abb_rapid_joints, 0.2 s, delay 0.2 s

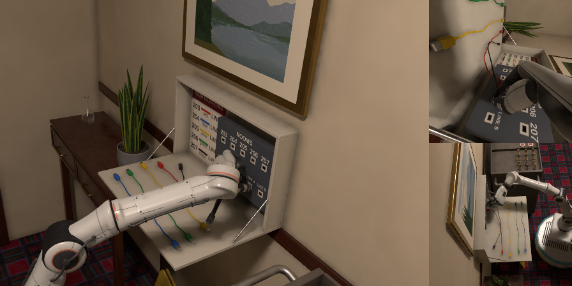R joints -4 19 58 35 82 -157, 743 239 107, 79 33 -52, -37 93 3, 1, tips 24 49 176, 23 78 178, 10 64 89, -14 61 79, -32 60 72. Torso joints 189. Base. Camera 298 -845 821, 27 86 -44, 96 -26 7
MoveAbsJ [-3.6,18.7,58.1,35.0,81.8,-156.6], vmax, fine, tool0;
g_MoveTo 0.9;
Set_thumb [23.7,49.1,176.2];
Set_index [23.5,78.3,178.3];
Set_middle [9.5,64.3,89.0];
Set_ring [-14.3,61.2,79.2];
Set_little [-31.7,59.9,71.8];
Set_torso [188.5];
Set_base [0.0,0.0,0.0];

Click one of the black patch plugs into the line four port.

MoveAbsJ [-3.8,19.8,57.3,35.3,81.1,-156.8], vmax, fine, tool0;
g_MoveTo 0.0;
Set_thumb [24.7,80.2,164.2];
Set_index [29.0,46.3,163.4];
Set_ring [-14.4,61.1,78.8];
Set_little [-31.1,59.9,72.1];
Set_base [0.4,0.2,0.0];
